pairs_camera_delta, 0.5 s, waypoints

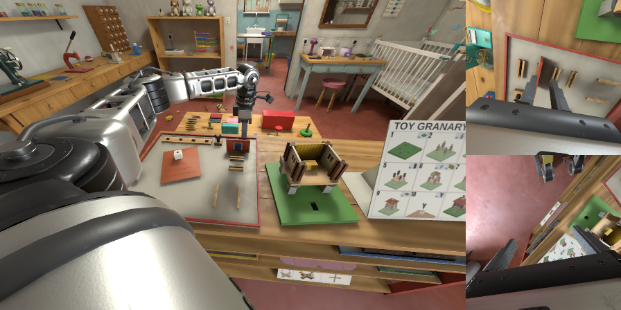R 362 75 60, 0 73 68, -73 -47 50, 110. L 46 -92 625, 1 73 68, -9 68 -73, 26. Base. Head 43 43. Camera 481, 0 -73 -68

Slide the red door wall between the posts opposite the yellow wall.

R: position x=+0 y=+0 z=+0 | L: position x=-23 y=+9 z=+26 rotation rx=+0.0 ry=+0.6 rz=+0.5 | base forward=+0 left=+0 turn_left=+0.0 | head pan=-0.1 tilt=+0.0
